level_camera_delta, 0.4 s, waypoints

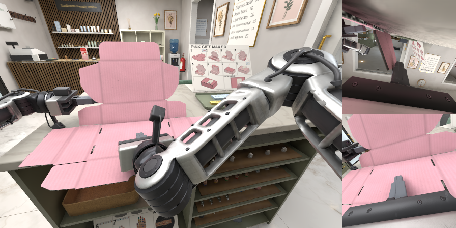R -87 224 299, -37 30 88, 93 6 37, 0. L -248 157 421, 96 4 28, -28 -1 96, 0. Base. Head -12 27. Camera 1122, 0 45 89, 100 0 0

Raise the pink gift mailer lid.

R502517502495500497501 L523500428497508508501 B500500500
